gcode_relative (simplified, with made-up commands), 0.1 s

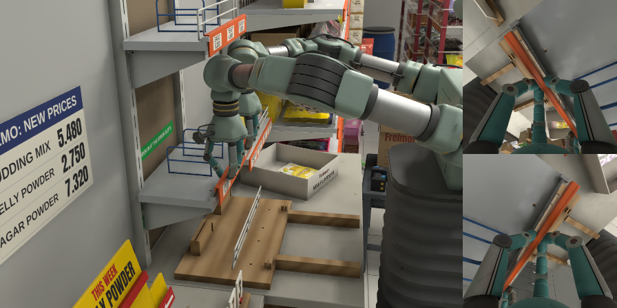R 592 -95 1034, 0 0 -100, -100 1 0, 5, tips 0 -14 146, 7 7 143, -3 7 145. L 592 105 1034, 0 0 -100, 100 -1 0, 4, tips 0 15 145, 4 -5 145, -6 -6 143. Base. Camera 325 1193 1517, 22 -91 -36, -97 -22 -3

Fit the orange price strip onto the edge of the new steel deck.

T1 G91 G1 X0.4 Y0.3 Z0.0 A0.0 B0.0 C0.0 S29.2
T2 G91 G1 X0.0 Y0.0 Z0.0 A0.0 B0.0 C0.0 S28.5
